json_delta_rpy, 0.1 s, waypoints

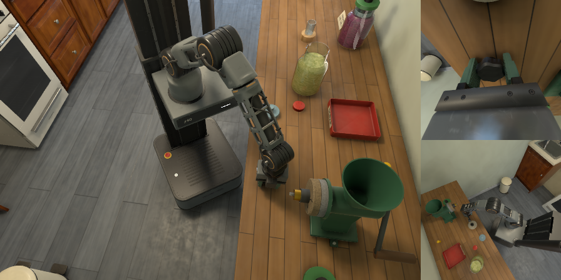R 557 104 16, -1 0 -100, 56 83 -1, 46. Base. Camera 836 -194 890, -51 18 -84, 41 91 -5

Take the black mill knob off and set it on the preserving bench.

{"arm": {"position": {"x": 0.1, "y": 0.0, "z": -0.1}, "rotation": {"roll": 0.1, "pitch": -0.2, "yaw": 0.0}, "grip": 0.68}, "base": {"forward": 0.1, "left": 0.0, "turn_left": 0.0}}
